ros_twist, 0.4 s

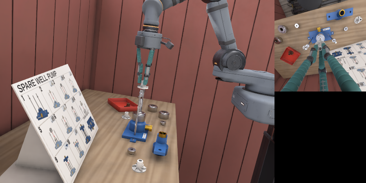R 551 54 233, -1 0 -100, -50 87 0, 17. Base. Camera 461 1018 410, 11 -97 -23, -98 -14 13

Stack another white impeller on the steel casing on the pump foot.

twist: {linear: {x: 0.000, y: -0.001, z: -0.031}, angular: {x: 0.01, y: -0.01, z: 0.00}}
gripper: {position: 0.013}
cmd_vel: {linear: {x: 0.000, y: 0.000}, angular: {z: 0.000}}
